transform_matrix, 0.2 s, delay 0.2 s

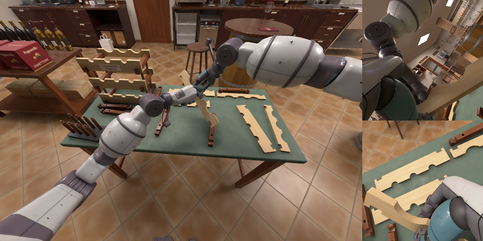R 772 -14 190, -18 73 -66, 62 -43 -65, 12, tips 21 40 153, 29 72 155, 6 73 155. L 720 -32 176, 64 -45 -62, -15 72 -67, 25, tips 22 -32 153, 30 -77 154, 6 -77 154. Base. Head 5 50. Camera 211 6 594, 64 5 -77, 8 -100 0
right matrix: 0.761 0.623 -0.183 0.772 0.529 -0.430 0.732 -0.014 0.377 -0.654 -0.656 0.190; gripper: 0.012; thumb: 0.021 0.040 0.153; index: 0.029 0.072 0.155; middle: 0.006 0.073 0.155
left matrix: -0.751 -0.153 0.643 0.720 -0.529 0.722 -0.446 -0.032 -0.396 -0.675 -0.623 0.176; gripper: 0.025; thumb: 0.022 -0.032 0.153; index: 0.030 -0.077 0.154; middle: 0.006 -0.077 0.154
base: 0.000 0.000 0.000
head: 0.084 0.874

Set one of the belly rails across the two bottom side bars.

right matrix: 0.761 0.622 -0.184 0.772 0.528 -0.430 0.732 -0.014 0.377 -0.654 -0.656 0.190; gripper: 0.000; thumb: 0.025 0.068 0.143; index: 0.030 0.053 0.147; middle: 0.006 0.064 0.150
left matrix: -0.752 -0.152 0.642 0.719 -0.528 0.722 -0.447 -0.033 -0.395 -0.675 -0.623 0.176; gripper: 0.027; thumb: 0.022 -0.031 0.153; index: 0.031 -0.078 0.154; middle: 0.006 -0.078 0.154
head: 0.082 0.873
